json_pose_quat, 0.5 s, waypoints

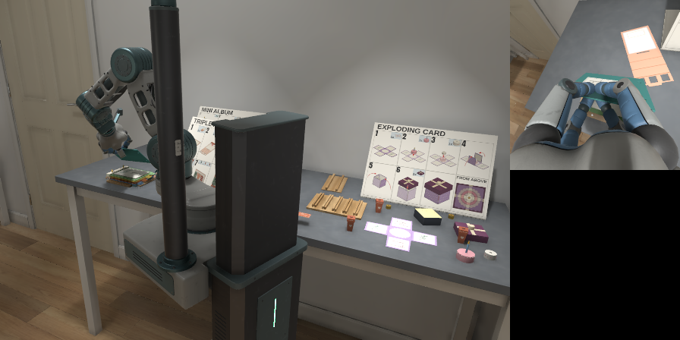R 682 -68 132, 55 -50 -67, -77 2 -64, 7, tips 0 -12 158, 13 0 158, 0 13 158, -13 0 158. Base. Camera -678 553 557, 66 -68 -33, -71 -70 3
{"arm": {"position": [0.682, -0.068, 0.132], "rotation": [0.061, -0.577, 0.710, -0.400], "gripper": 0.007, "thumb": [0.000, -0.012, 0.158], "index": [0.013, 0.000, 0.158], "middle": [0.000, 0.013, 0.158], "ring": [-0.013, 0.000, 0.158]}, "base": [0.000, 0.000, 0.000]}

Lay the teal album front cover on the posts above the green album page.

{"arm": {"position": [0.686, -0.067, 0.128], "rotation": [0.066, -0.577, 0.710, -0.400], "gripper": 0.000, "thumb": [0.000, -0.009, 0.156], "index": [0.009, 0.000, 0.156], "middle": [0.000, 0.010, 0.156], "ring": [-0.009, 0.000, 0.156]}}
